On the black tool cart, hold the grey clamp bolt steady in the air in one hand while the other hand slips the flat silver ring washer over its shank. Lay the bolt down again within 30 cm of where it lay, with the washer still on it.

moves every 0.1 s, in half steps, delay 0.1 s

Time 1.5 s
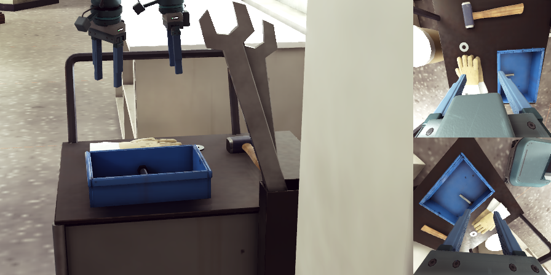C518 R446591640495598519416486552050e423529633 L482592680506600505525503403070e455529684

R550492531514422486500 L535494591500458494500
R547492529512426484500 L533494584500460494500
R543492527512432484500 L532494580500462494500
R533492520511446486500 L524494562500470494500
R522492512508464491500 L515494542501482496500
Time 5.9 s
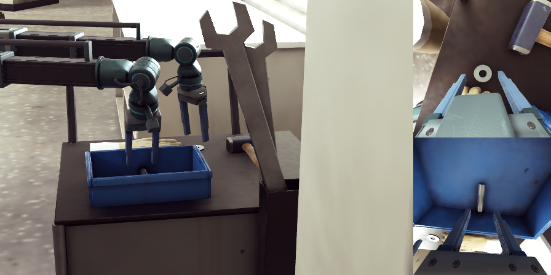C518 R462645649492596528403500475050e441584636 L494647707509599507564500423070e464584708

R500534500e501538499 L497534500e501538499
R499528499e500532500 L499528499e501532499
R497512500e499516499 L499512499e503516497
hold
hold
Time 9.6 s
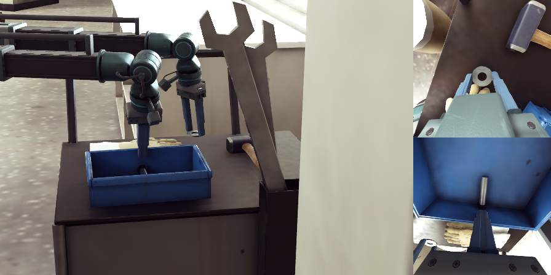C518 R462641652492595529403500475000e442581638 L493644707510599508564500423043e463581707

R499504499487500496540
R499504499483500495540
R500504497484500496540
R498500496489500497538
hold
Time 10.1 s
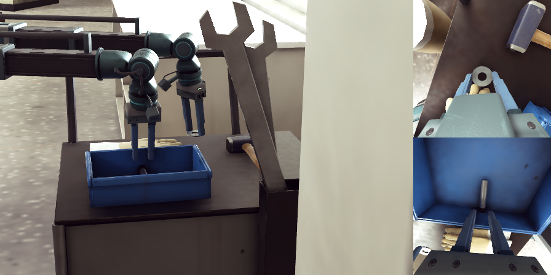C518 R463643652495598517403500475034e440581644 L493644707510599508564500423043e463581707

R497496500499500499500
hold
hold
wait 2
R499506499e501510499 L499506499e501510499
R499522499e501528499 L499522499e501528499
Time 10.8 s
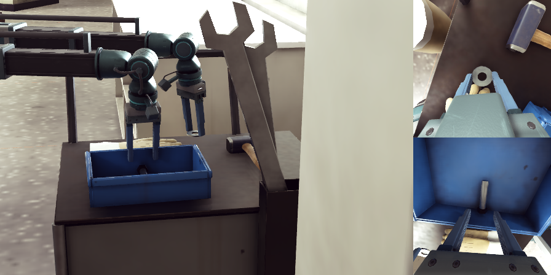C518 R463643652496599516403500475050e439581645 L493644707510599508564500423043e463581707

R499538499e500540500 L499536499e500540500
R497538500e500544500 L497538500e500544500
R497530500e500534500 L497528500e500534500
R497512500e500518500 L497512500e500518500
hold
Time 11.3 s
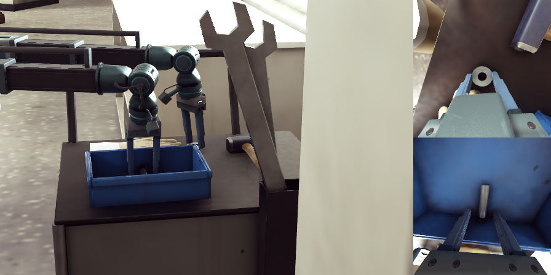C518 R463653652496599516403500475050e439590645 L493653706510599508564500423043e463590707

hold
R497494503
R497496506500500500460
R496496504500500500460
R497496500500500500460
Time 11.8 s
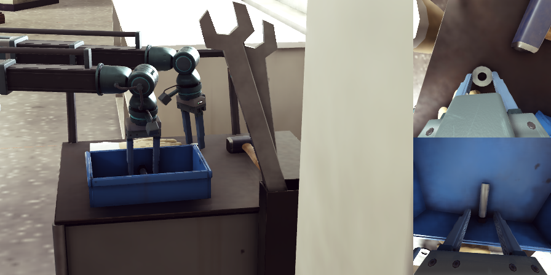C518 R462653652496599516403500474050e439590645 L493653707510599508564500423043e463590707

hold
R499496499500500500460
R497496500500500500470
hold
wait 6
R500486500e500490500 L500486500e501490499
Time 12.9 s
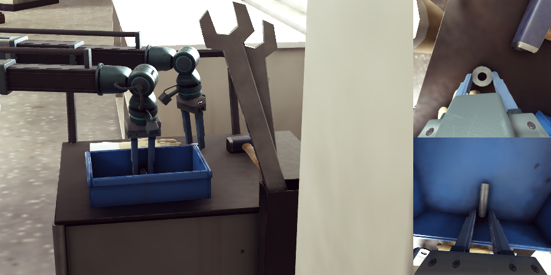C518 R462653652496599516403500474027e439590645 L493653707510599508564500423043e463590707

R500470500e500476500 L500470500e501476499
R497454500e499462499 L497452500e500462500
R497442500e498456496 L497442500e497456497
R497436500e500454494 L497436500e497454497
R499438499e501456496 L497438500e497456497
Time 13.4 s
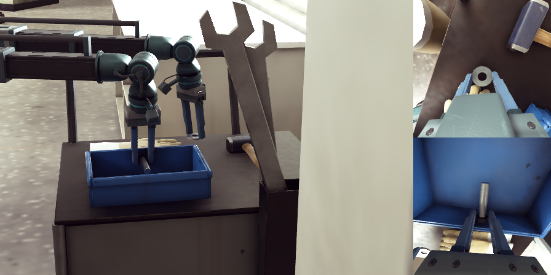C518 R462644652496599516403500475027e439583645 L493644707510599508564500423043e463583707

R499438499e500456497 L497438500e499456499
R497444500e499456501 L499442499e503456500
R497456500e499460504 L499456499e504460501
hold
hold
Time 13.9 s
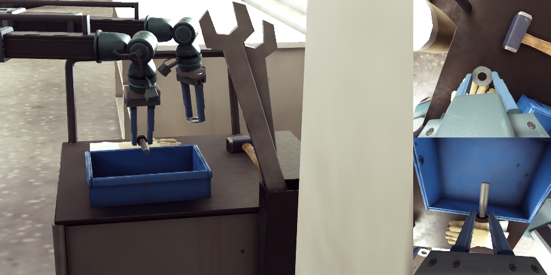C518 R462632652496599516403500474027e439571645 L493633706510599508564500423043e463571707

hold
hold
L497494500
R499494499500502500500
R499494499500510500500 L497494494497504500500
R498494496501522501500 L494496486494508503500
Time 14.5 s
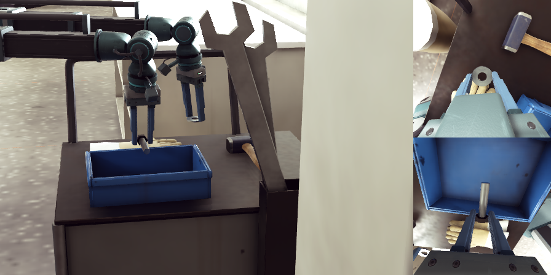C518 R462633652496599516403500476027e439570645 L493633706509599508564500423043e463570707

R498494493503542503500 L491498475490512504500
R501492490506560506500 L489498465486518506500
R501490487509574508500 L488496458480524506500
R502490486509578511500 L488494455478526506500
R500490486510580512500 L488492455478524506500
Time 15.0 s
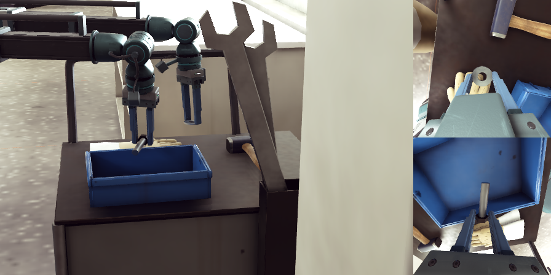C518 R463632650500598522404494526027e438570641 L491633698505600494551492414043e464570707

R501490487510580512500 L488490452478524506500
R501490487510580515500 L486486454477524503500
R502488486513580518500 L486484454476524502500
R501488487515578519500 L486482454476522502500
R501488487515578519500 L488480452476522502500
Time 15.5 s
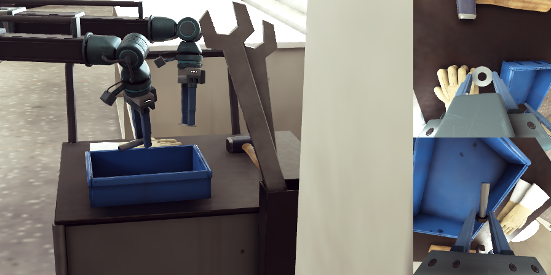C518 R464630646505595531448476582027e436570633 L488631686497596473531475408043e465570708

R501488487515578522500 L486478454476522499500
R501486484516578524500 L486476454476522499500
R500486486516578524500 L486474454476520499500
R501486487518576525500 L488472455474520498500
R501484487519574526500 L488468455474518495500
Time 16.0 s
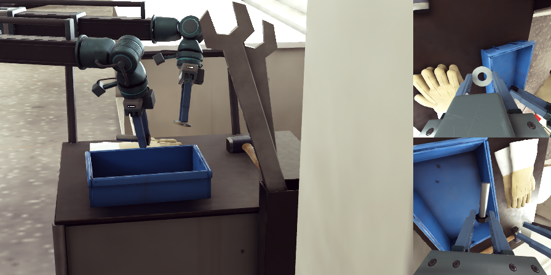C518 R465628643511592539520460589027e433570625 L485626673490588454513455412043e467570707

R502484486520574528500 L488468455474518495500
R501484487521576531500 L486466454474518495500
R500484486521574531500 L488464455474516495500
R500484486522572532500 L488462455473516494500
R501482487523572533500 L488460455474514492500
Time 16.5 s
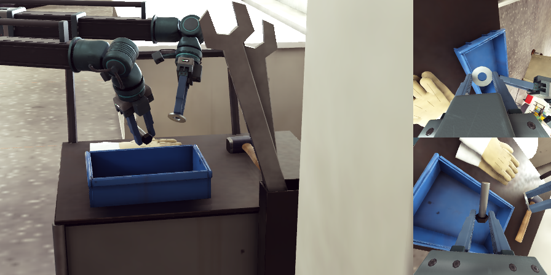C518 R466625639516587547580461545027e431570618 L482618661485576436497435424043e467570706

R502482486525570535500 L488458455474514492500
R502482486525568535500 L488458455474512492500
R501482487523564533500 L489460459476510493500
R498484490521556531500 L489462465479508493500
R498486493515540522500 L491470475484506493500
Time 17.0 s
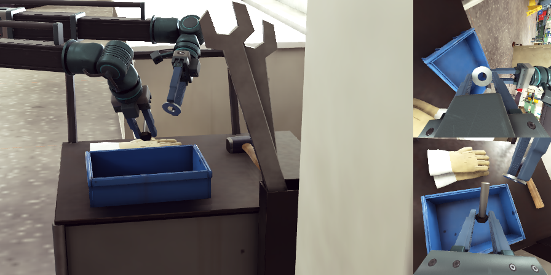C518 R467622636520582554598488482027e430570610 L480609650482561423484421442043e467570704

R500490494509524514500 L493480485490504496500
R500492497504510507500 L496488493
hold
hold
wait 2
L493494502499496499500
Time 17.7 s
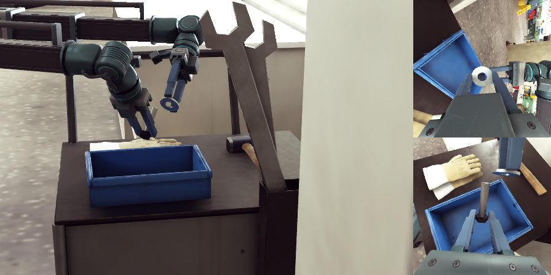C518 R467621635521580556594499466027e429570608 L479606647481556419481417447043e467570703

L486494503499494499500
L476494505499496499500
L470496505
L469500501501500499500
L472504495504500498500
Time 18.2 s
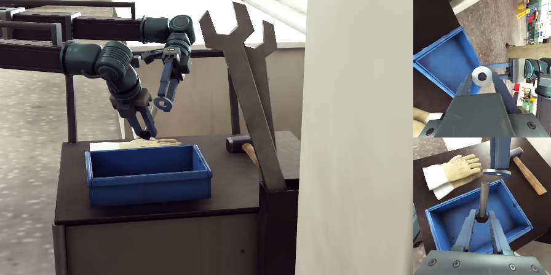C518 R467621635521580556594499467027e429570608 L474606648484556419481417447043e461570704

L479504493504500498500
L486500498
L491500497501500499500
L494502494504500498500
L496504490504500498500
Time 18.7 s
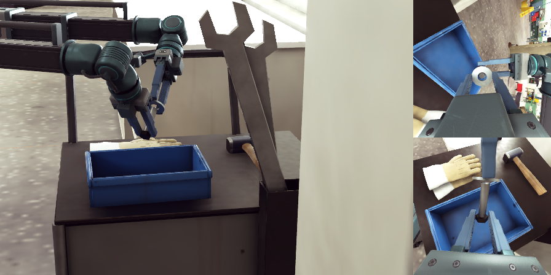C518 R467621635521580556594499467027e429570608 L470608646484559421480419444043e456570702

L494504489506500497500
L494508486506500497500
L493510485508500497500
L491514480511500497500
L490516479513500495500
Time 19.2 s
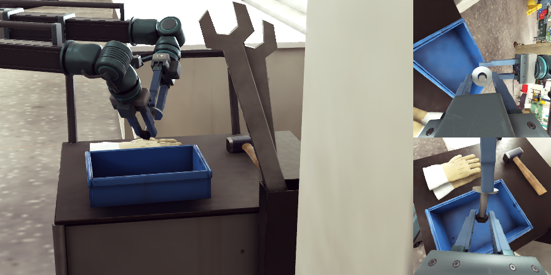C518 R467621635521580556594499467027e429570608 L469611643486564424479423439043e454570698

L491516478513500495500
R497494500 L491514480513500495500
L492512482510500496500
L493508485508500497500
hold
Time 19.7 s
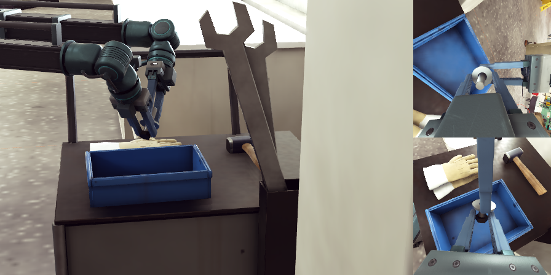C518 R467621635521580556594499467027e429570608 L467616637488572432476431432043e451570689

L497498497501500499500
hold
hold
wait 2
L499496501500500500521
hold
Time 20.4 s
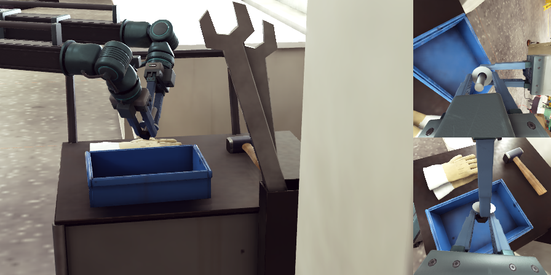C518 R467621635521580556594499467027e429570608 L467617637489573433475432431043e451570687

hold
L497494500
hold
hold
L499492504497500500500
L500488508494502500500
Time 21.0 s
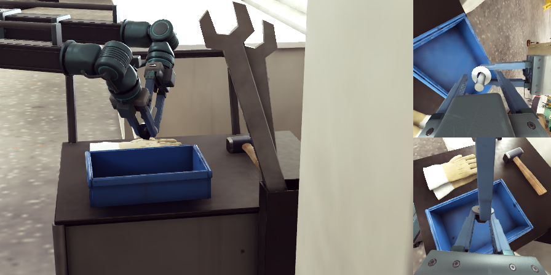C518 R467621635521580556594499467027e429570608 L467617637489573432476432431064e451570687

L506478520489502503500
L513466529482500505500
R497498500497502500500 L524458539478500506500
R499504499493502502500 L531452540476500508500
R500514497486500506500 L542452537476500508500
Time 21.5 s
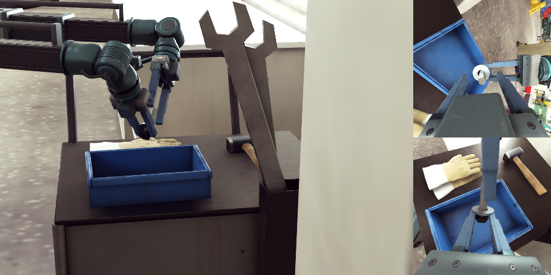C518 R467621635521581555594499466027e429570609 L470611643486564424477423440064e455570697

R500524494476502510500 L552456527479500508500
R498532493469502512500 L560464516483500506500
R497532494462500514500 L565472504487500505500
R497528492461500515500 L565478496492500503500
R497520492461500515500 L561486489
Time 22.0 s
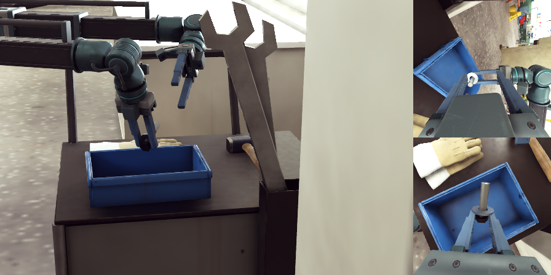C518 R467629634513593535594499465027e434570619 L485601649482549414483413454064e472570707

R497512489462500514500 L546490486497500500500
R497506492464498512500 L529492489
R497500494471498511500 L514494494
R498496496482498508500
R497494497490500504500
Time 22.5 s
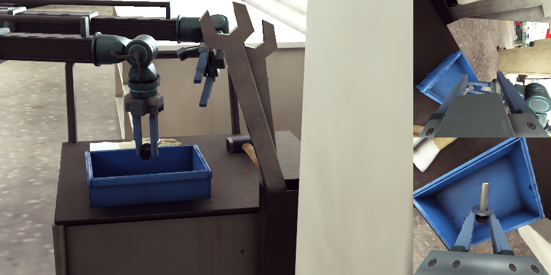C518 R467633632501600502594499466027e441570635 L497600647482546413483412456064e484570706

R497494497496500502500
hold
L499496499
hold
R499500501 L497500500
R499512501e501518499 L497512500e500518500
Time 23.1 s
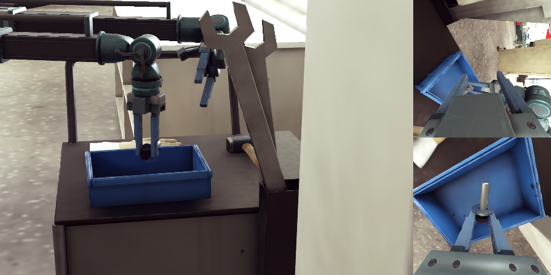C518 R467633631499600497594500467027e442570637 L497600646482547413483412456064e484570705

R497528500e501532499 L497528500e501532499
R499544499e501542499 L499544499e501542496
R499552499e501544499 L497552500e501544496
R497552500e501544499 L497550500e500544497
R497550500e501544499 L497544500e501544499
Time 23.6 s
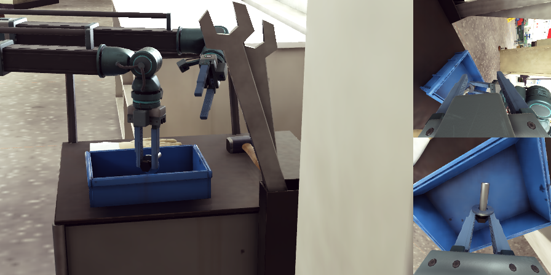C518 R467642631499600497594500467027e442579637 L497609646482548414483412455064e484579705

R497542500e501544499 L499534499e501544501
R500524500e503530500 L497518500e501530501
R499504501e503510500 L497502500e501510501
R497492500
hold
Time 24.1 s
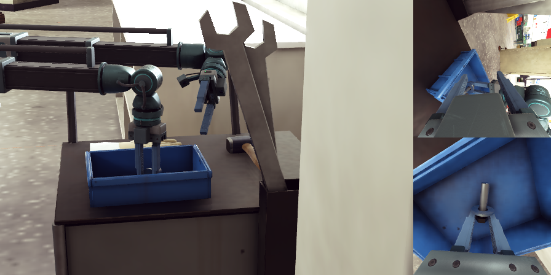C518 R467651631499600497594500467027e442588637 L497617646482546413483412456064e484588706

hold
hold
R497496500500500500521
hold
hold
hold
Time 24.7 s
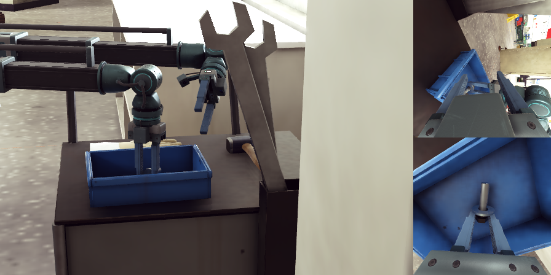C518 R467651631499600497594500467027e442588637 L497617646482546413483412456064e484588706

hold
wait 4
R499494499 L497492500
R499482499e501486499 L497482500e501486499
R500464500e501470499 L497464500e501470499
R499448501e500458500 L497448500e503458500
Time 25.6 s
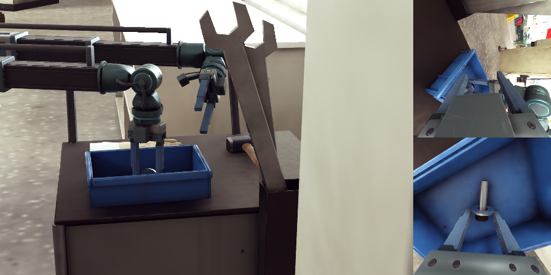C518 R467650631499600497594500467048e442587637 L497616646482546413483412456064e484587706

R497438500e500454500 L497440500e501454501
R497436500e500456500 L499438499e503456503
R497438500e500456500 L499442499e503456500
R497438500e500456500 L497444500e503456500
R499442499e501456499 L497450500e501456499
